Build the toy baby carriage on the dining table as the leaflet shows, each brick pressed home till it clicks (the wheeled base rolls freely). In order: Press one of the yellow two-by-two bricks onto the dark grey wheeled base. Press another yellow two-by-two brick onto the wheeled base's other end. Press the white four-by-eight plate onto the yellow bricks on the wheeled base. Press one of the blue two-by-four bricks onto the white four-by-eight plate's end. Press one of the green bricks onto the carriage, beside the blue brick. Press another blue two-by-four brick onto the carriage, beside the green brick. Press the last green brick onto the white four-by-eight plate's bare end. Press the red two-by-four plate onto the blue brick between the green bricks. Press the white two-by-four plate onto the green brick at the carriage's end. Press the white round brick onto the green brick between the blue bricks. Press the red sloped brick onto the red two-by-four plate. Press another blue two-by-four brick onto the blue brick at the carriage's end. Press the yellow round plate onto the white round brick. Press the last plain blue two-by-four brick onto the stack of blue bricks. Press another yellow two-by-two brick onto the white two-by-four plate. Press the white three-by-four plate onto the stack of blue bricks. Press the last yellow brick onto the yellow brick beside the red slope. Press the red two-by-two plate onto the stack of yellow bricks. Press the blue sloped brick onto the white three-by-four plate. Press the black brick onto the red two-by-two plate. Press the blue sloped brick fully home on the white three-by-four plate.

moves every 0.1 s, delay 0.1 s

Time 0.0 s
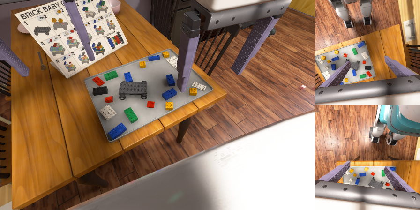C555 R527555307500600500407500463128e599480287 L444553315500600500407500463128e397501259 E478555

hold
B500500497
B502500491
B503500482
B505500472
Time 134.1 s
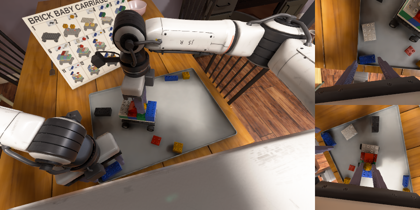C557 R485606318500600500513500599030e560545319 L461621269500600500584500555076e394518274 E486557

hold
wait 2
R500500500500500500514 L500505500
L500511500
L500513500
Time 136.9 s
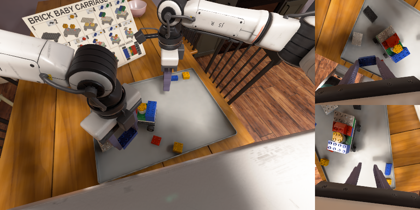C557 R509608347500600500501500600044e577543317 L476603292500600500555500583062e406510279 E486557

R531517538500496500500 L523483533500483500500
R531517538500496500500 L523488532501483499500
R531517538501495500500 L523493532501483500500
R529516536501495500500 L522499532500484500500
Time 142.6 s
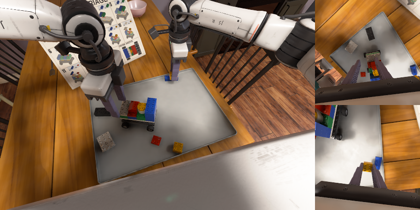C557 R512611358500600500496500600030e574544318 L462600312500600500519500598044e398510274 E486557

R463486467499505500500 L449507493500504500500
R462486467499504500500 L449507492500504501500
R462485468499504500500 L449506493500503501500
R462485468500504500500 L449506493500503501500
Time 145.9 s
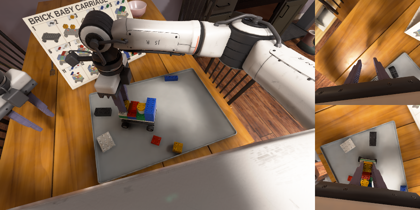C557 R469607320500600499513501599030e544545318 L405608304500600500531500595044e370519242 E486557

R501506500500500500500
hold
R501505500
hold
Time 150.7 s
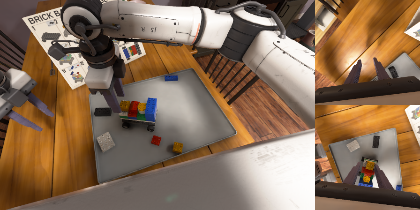C557 R466597314500600500498500600074e539540317 L405608304500600500531500595044e370519241 E486557

R485511479500483500500
R485518480500483500500
R485526480500483500500
R485532480500484500500
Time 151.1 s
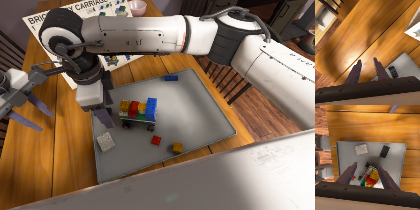C557 R460602306500600500476500597076e534541316 L405608304500600500531500595044e370519241 E486557

R485534480500484500500
R485532481500484500500
R488527484499487501500
R492520489500491501500
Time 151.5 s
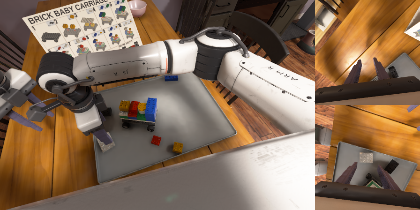C557 R453616298501600500453500588076e526548312 L405608304500600500531500595044e370519241 E486557

R496512493500494500500
hold
R499501500
hold
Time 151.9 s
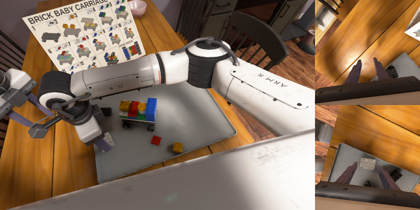C557 R451622294501600500444500583076e524550310 L405608304500600500531500595044e370519241 E486557

hold
R500507500
R500515500
R500519500500500501500
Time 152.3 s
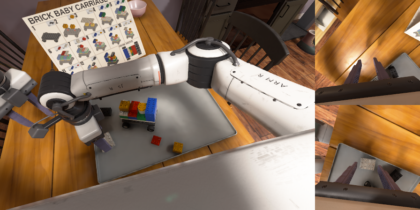C557 R451623295501600500444500583076e524551310 L405608304500600500531500595044e370519241 E486557

R500517500
R501511501
hold
hold
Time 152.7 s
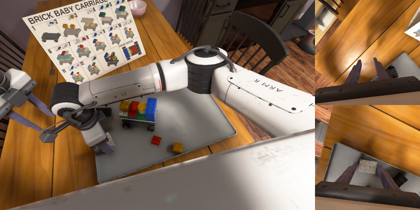C557 R451630295500600500444500583076e525554309 L405608304500600500531500595044e370519241 E486557

R500500500500500500460
R500500500500500500460
R500500500500500500460
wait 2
R500500500500500500490
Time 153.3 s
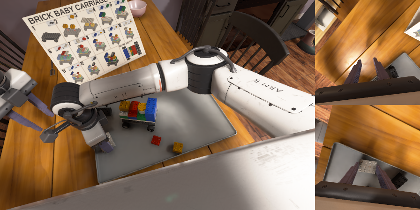C557 R451630295500600500444500583063e525554309 L405608304500600500531500595044e370519241 E486557

R500499500500500500490
R500492500500500500490
R500483500500501500500
R505472503500503500500
R512464506500505499500
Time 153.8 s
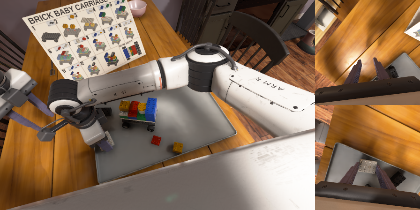C557 R451626295499600500445500583062e525553309 L405608304500600500531500595044e370519241 E486557

R520459510500509499500
R526458512500512500500e524485513
R531461515499515500500
R535466516499516499500
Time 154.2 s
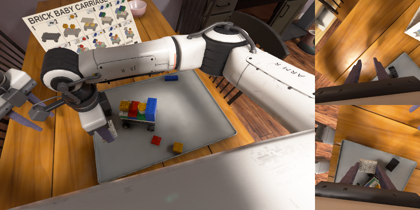C557 R460607299499600500458499591062e536544316 L405608304500600500531500595044e370519241 E486557

R537476518500517499500
R538486518500518499500
R539492519500518499500
R539495519500518499500
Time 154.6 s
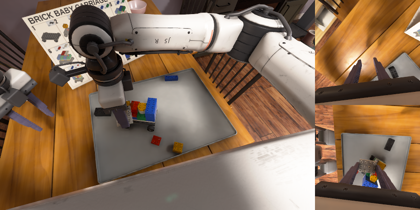C557 R475598306499600500480500598062e548541319 L405607304500600500531500595044e370519241 E486557

R539497518499518499500
R536500517499517500500
R526504513500512500500
R515507508500507499500
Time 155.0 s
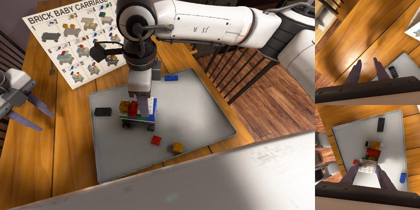C557 R493597315499600500510500600062e568541319 L405607304500600500531500595044e370519241 E486557

R506506503
hold
hold
R500500500
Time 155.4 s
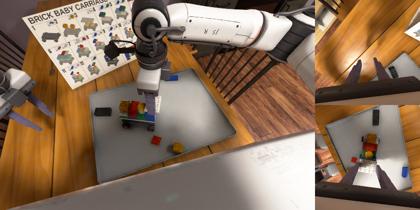C557 R495599316500600500514500599062e569542319 L405607304500600500531500595044e370519241 E486557

R499500500
R496500501
R492501501501500500500
R491502501
R493502501
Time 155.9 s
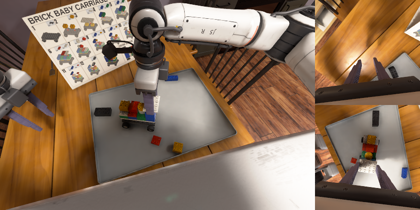C557 R493599316500600500513500599062e567542319 L405607304500600500531500595044e370519241 E486557

R496501501
R498501500
R499502500
R500503500
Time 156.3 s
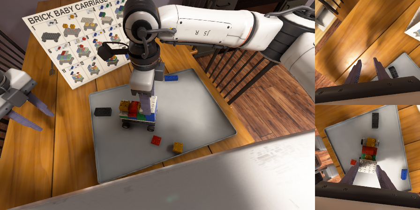C557 R492599317500600500513500599062e566542319 L405607304500600500531500595044e370519241 E486557

R500503500
R500504500
R500507500499500500500
R501510500
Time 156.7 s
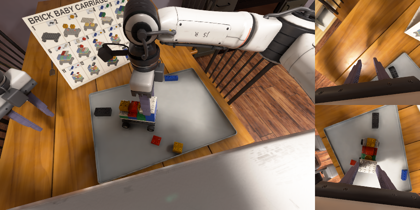C557 R491600317500600501513499599062e566543319 L405607304500600500531500595044e370519241 E486557

R501511499
R502513499
R502514499
R502513499
